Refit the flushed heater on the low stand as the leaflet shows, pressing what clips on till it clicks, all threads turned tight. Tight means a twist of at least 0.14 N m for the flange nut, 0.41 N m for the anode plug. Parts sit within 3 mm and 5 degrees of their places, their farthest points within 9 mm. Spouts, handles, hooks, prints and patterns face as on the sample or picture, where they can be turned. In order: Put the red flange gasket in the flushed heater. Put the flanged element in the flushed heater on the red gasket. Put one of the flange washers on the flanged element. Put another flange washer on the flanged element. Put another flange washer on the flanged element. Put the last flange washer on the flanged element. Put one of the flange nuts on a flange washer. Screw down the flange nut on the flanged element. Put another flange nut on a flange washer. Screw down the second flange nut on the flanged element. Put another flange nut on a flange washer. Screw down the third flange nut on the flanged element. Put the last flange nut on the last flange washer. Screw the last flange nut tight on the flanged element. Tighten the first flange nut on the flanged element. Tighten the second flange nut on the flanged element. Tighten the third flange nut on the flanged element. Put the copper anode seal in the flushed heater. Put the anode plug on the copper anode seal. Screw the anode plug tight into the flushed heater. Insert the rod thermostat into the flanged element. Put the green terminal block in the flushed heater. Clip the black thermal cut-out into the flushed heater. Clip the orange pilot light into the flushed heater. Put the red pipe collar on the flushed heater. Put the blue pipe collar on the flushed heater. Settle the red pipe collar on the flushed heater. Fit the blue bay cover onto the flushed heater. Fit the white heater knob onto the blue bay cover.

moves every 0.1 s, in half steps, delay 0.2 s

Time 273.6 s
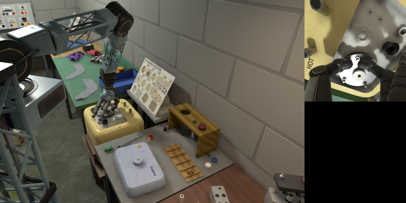C532 R433714570498600498443497418012t500481658i530624657m500516660r470624657e449551513

R535504469e594506426
R546506479e594516426
R526506502
R488504527
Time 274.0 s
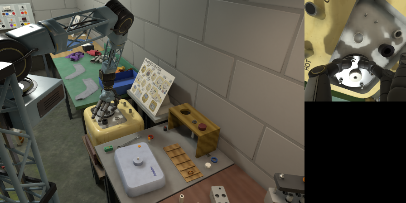C532 R434713566498600498443497418014t500479659i530624657m500516660r470624657e451549511

R458504535
R451504518
R467506498
R505506477
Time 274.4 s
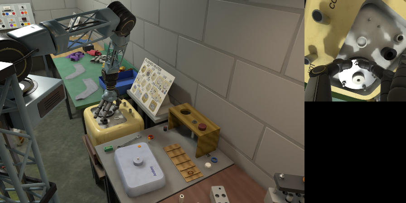C532 R435714568498600497443497418014t500481658i530624657m500518661r470624657e451550511

R537504468
R546504479
R524506503
R488504527e559528454
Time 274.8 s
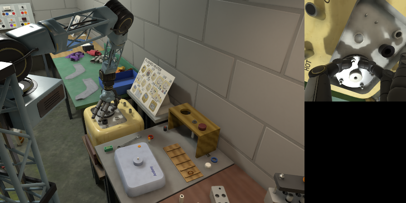C532 R435713566499600498443497418014t500480659i530624657m500516660r470624657e450548512

R457506533e543530467
R451504518m500499499e540518469
R469504497m500498499e548506462
R505504477
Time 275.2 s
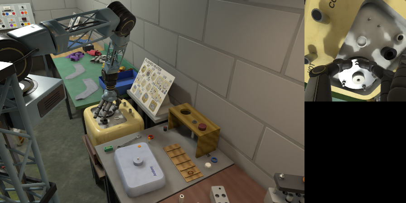C532 R434714568498600498443497418014t500481658i530624657m500518661r470624657e451551511

R534504467
R546506479
R528506501
R488504527
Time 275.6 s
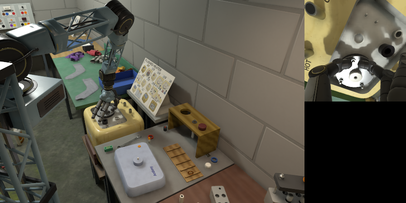C532 R434713566498600498443497418014t500479659i530624657m500517660r470624657e451549511

R457504533
R451504518
R467506498
R505506477
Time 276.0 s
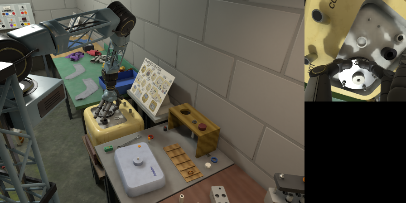C532 R434714568498600497443497418014t500481658i530624657m500518660r470624657e451550511

R537504468
R546504479
R526506502
R487504526e559528454
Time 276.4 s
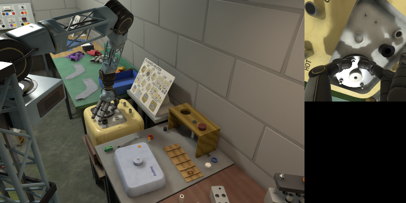C532 R434714566499600498443497418014t500480659i530624657m500516660r470624657e450548512

R458504535e543530467
R462504526e542522468
R483506514
hold
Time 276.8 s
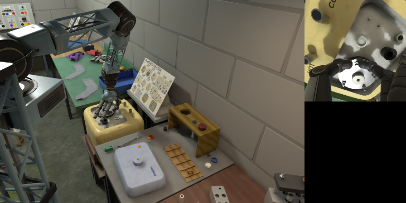C532 R434714568498600498443497418014t500481658i530624657m500518661r470624657e451551511

hold
hold
R496504500
hold
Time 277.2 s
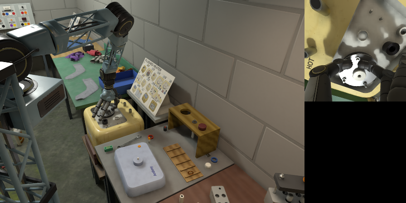C532 R433714570498600498443497418012t500481658i530624657m500517660r470624657e449551513

hold
hold
hold
R502502492489476506500e598548421
R508498482481450511500
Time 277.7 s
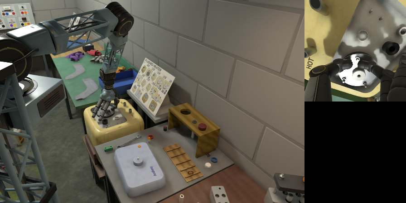C532 R433714570498600498443497418012t500481658i530624657m500517660r470624657e449551513

R513500482483440507500
R503502494492440502500m500499500
R494504501497458499500t500504500m500495500
R496504502500482500500t500505500
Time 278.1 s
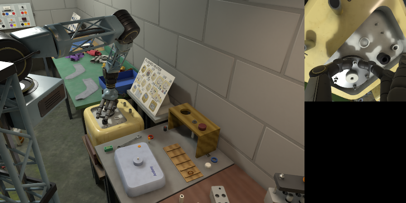C532 R435713567496599487473487405012t500481658i530624657m500516660r470624657e456558508

Rm500495500
Rt500500499m500499500
Rt500507495i500498502m500488493r500498502
Rt500515490i500494505m500475483r500495505e574542432
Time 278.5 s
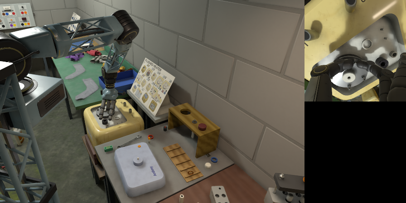C532 R434713567498599487487487402007t500483659i530624657m500514661r470624657e455559508

Rt500523484i500493506m500465472r500493506e574542432
Ri500492506r500492506
Rt500524483i500492506m500464471r500492506e574542432
Ri500492506r500492506
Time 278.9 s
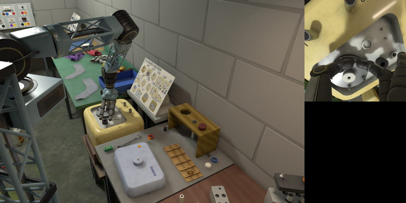C532 R434713567498599487486487402007t500483658i530619662m500513661r470619662e455558508

Ri500492505r500492505
Ri500492505m500464470r500492505
Ri500492505r500492505
R498506501497516499500i500492505r500492505
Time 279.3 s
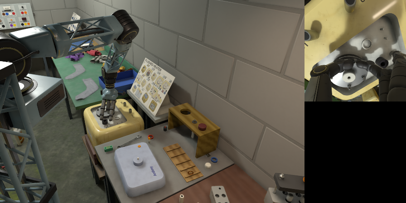C532 R434713567498599487486487402007t500483659i530609669m500513661r470609669e455558508

R498506501497538499500i500493504r500492505e581540428
R498506501498560501500
R497506499500576500500
R497506499499584498500i500498501e558502443
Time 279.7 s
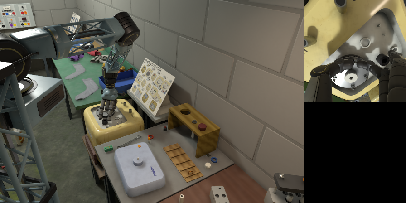C532 R434713567496599487469487406007t500483659i530600674m500513661r470600674e457560507

R497506499497586499500
R497506499498586501500
R497506499498584501500
R497506499499560498500
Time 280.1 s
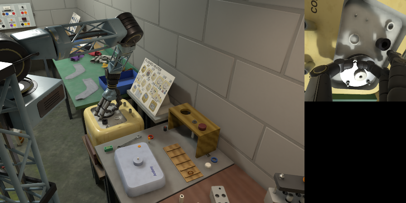C532 R434713567489599492422486439007t500483659i530598675m500513661r470598675e461560503

hold
hold
R496506500498500501500
hold
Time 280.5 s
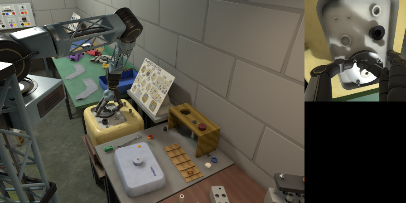C532 R434713567487599496406487469007t500484659i530598675m500513661r470598675e460555504

Rt500521486i500499500m500468475
R496506497500498500500t500509495m500485491
R496506497500494500500t500499500i500501500m500499500
R496506497498476501500i500501500m500501500
R496506497498454501500t500499500e559538442
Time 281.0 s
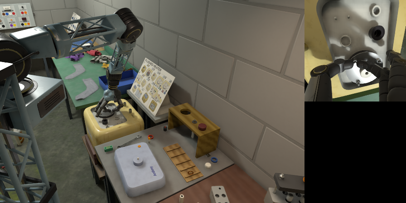C532 R434713567487599496406486469007t500483659i530597676m500513661r470598675e460556504

R496506500500432500500t500499500m500502500
R495504503500416500500t500497500m500503500
R495504503499408498500t500496500m500504500e548546451
R495504503499406498500m500503500
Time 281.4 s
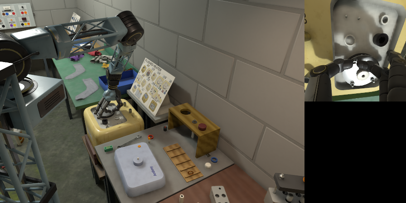C532 R435713566488599492419486442009t500482659i530598675m500514661r470598675e461559503

R498504501500406500500t500502499i500521486m500498499r500520487e558550439
R497504504500432500500t500507499i500526482m500493499r500526481e563552431
R498506501500470500500i500523483r500523483
Rt500501500m500494500
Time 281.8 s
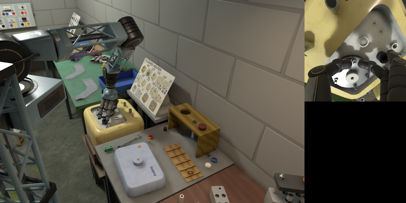C532 R434713567496599487473486405015t500479658i530602674m500517661r470602674e462565502

Rt500501498m500497498
Rt500506496i500498502m500490494r500497503
Rt500504497i500495504m500494496
Rt500506497i500495505m500493496r500495505
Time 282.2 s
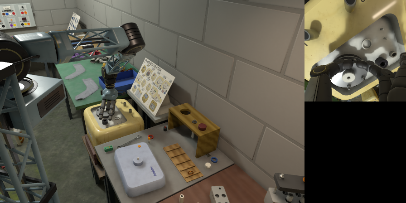C532 R434713566498599487487486402007t500482659i530624657m500512661r470624657e464569500

Ri500494505m500492495r500494504
Rm500491495r500496503
Rt500507497i500498501m500490495r500498501
Ri500498501m500490494r500498502
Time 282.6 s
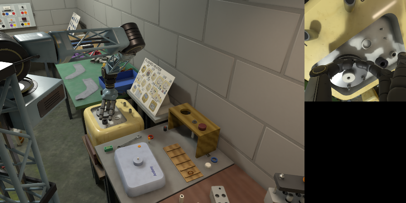C532 R434713566498599487486487402007t500482658i530620662m500512661r470619662e464569500

Rt500508496i500498502m500489494
hold
Ri500497502m500487493r500498501
Rt500509495i500501499m500486492r500499500
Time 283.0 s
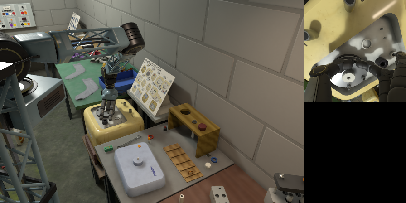C532 R434713567498599487486487402007t500482658i530616664m500512661r470616665e464569500

hold
Rt500510495i500499500m500485491r500498501
hold
R498504501t500511494i500496503m500484490r500497502
R498502501
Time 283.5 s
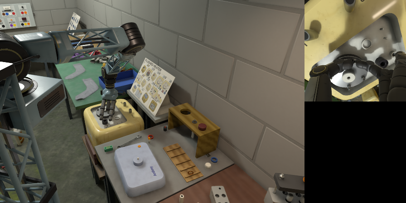C532 R434713567498599487486487402007t500482658i530614665m500512661r470613666e464569500

Ri500497502m500482489r500498502
Rt500512493m500481488
hold
Rt500513492i500498501m500480487r500498501
hold
Rt500514492i500498501m500479486r500498501
hold
Rt500515491i500498501m500478485r500498501
Rm500477484
hold
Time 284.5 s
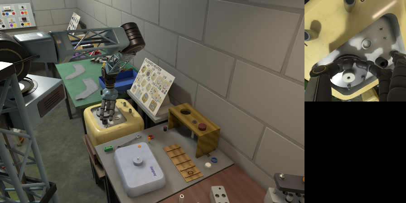C532 R434713567498599487486487402007t500482659i530607670m500512661r470607670e464569500

Rt500516490i500498501m500476483r500498501
Rm500475482
R498502501499514498500
R498502501497536499500t500517489i500498501m500474481r500498501
R498502501498558501500e551506444
R498502501500574500500t500518488i500498502m500473479r500498502e558508436
R498502501500584500500
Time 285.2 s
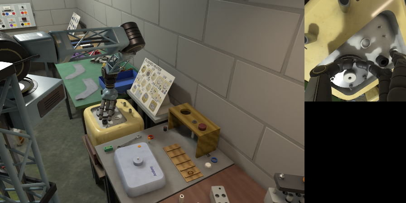C532 R434713567497599487475486404006t500482659i530605671m500512661r470605671e464568500

R498502501497586499500t500519487i500498502m500471478r500498501
R497502499498586501500e555498438
R497502499500586500500
R497502499500562500500t500520486i500498500m500470476r500498501
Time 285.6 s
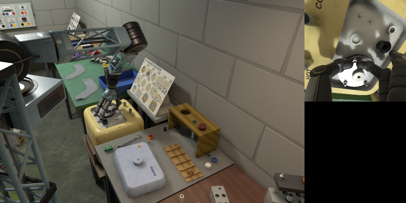C532 R434713567490599491428486432007t500483659i530603672m500512661r470603672e466567498

R497502499497528499500
Rt500521486i500498501m500469475r500498501
hold
Rt500519487i500498501m500470477r500498501
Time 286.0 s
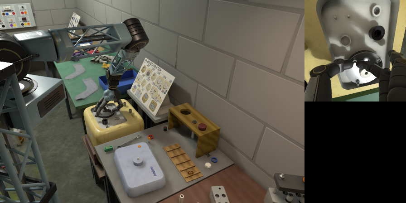C532 R434713567487599496406486469006t500483659i530600673m500512661r470601673e467564497

R497502499t500509495i500499500m500485491r500499500
R497502499500496500500t500499500i500501499m500499500r500501500
R498502501500478500500m500501500e547524444
R498502501500456500500t500499500
